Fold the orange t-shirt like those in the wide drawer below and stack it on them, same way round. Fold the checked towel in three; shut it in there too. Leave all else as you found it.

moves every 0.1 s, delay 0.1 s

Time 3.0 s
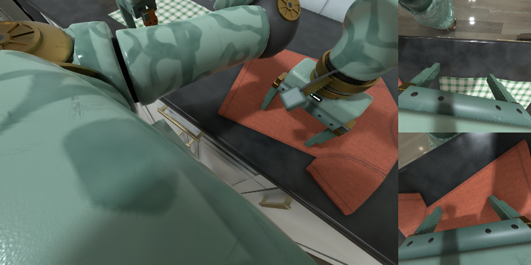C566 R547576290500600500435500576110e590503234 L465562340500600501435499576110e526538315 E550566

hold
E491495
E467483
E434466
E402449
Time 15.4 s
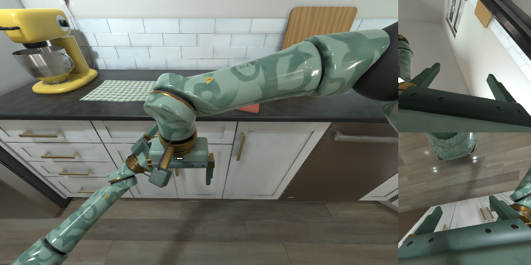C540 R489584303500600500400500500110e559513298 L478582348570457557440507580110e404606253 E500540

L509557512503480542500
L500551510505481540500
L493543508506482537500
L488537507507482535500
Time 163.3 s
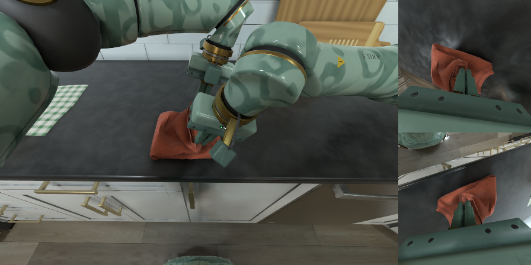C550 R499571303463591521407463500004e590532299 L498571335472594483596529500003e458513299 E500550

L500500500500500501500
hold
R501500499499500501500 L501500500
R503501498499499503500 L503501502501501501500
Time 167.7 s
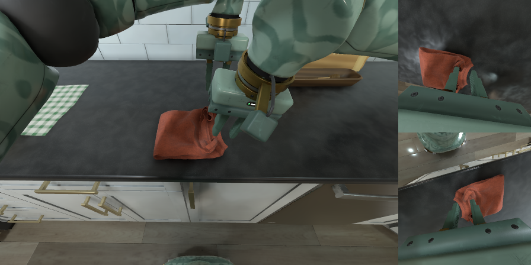C550 R511561301479597514402479501026e594521296 L509561341494599490600506499027e459511298 E500550

R499499501499504499503 L484497497501496499500
R498499502498507498506 L467495494502493499503
R496498503497509498500 L459494493502493499500
R498498503497509499503 L460495493502493499500
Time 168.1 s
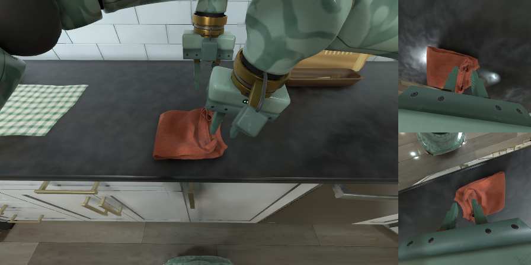C550 R511560302482598512402481510032e592520296 L498559339496600492600504507030e443507300 E500550

R500499503497509499500 L462494492502492499500
R498499502498509499503 L462494492502492500500
R497498502498509499500 L461495493502493500500
R498498503497509499503 L461495494502493500503
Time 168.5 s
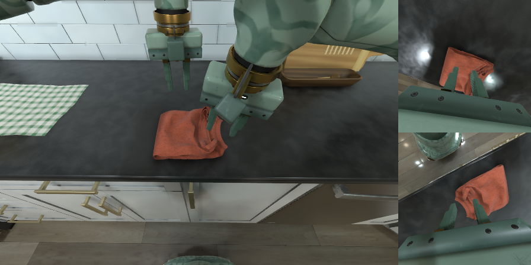C550 R510560303485598511405483525038e589519297 L480557336498600496598502519030e423505297 E500550

R499499503497509498500 L462494493502493500500
R499499502497509498503 L462494493502493500500
R498498502497508499500 L461495493502492500500
R497499503498509499504 L463495493502492500500
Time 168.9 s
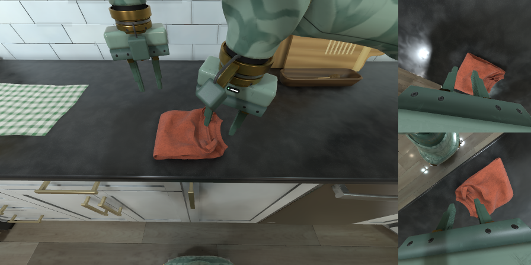C550 R509559305489599507408487538044e586518298 L463555334500600499595501531033e406504291 E500550

R493501505498513499500 L470497494501493500500
R489502506498517499504 L477499494500493500503
R487502507498518499500 L480499494500493500500
R487502507498518499504 L480499494500493500505
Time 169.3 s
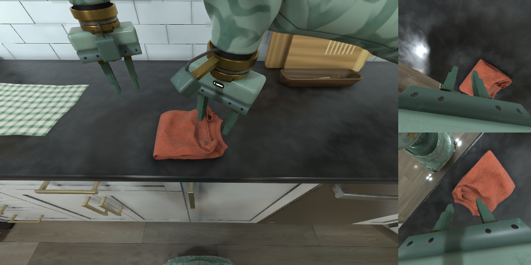C550 R505560307492599506420490559052e580518300 L452554331500600500591499541033e396505285 E500550

R487502507499518499500 L480499494500493500500
R487503507499518499504 L481499494499493501506
R487503507499518500500 L481500494499493501500
R487502508499518500504 L481500494500493500500
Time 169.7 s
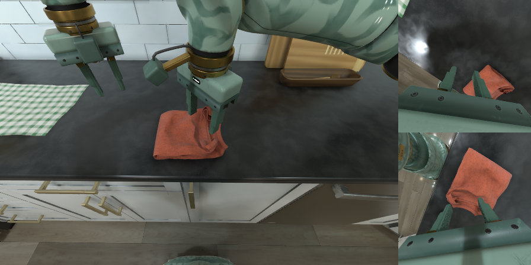C550 R499562311495600505439493579060e573519302 L443555329500600500586500551039e390506281 E500550

R487502507498518499500 L481499493500493500500
R486502506498518499504 L480499493500493500500
R487502507499518499500e484506503 L480499494500493500500
R487502508499518499504 L481499494500493501504
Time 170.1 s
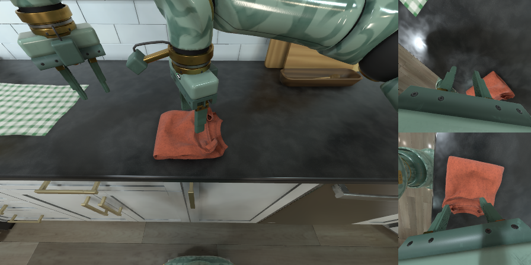C550 R492563315498600503467497594073e565520304 L433554326500600500579500561041e384507275 E500550

R487503507498518500500 L481499494500493501500
R487503506498518500505 L481499494500493500500
R487502507499517499500 L481500494500493500500
R488502507499516499500 L482500494500494500500
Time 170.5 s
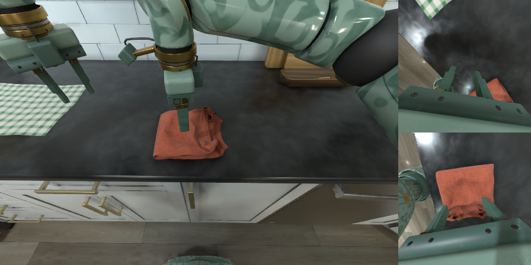C550 R487564318500600500491500600077e557521304 L426554324500600500573500568043e378509270 E500550

R493501504499510500500 L489499496
R498500501500504500500 L497499499500499500500
hold
hold
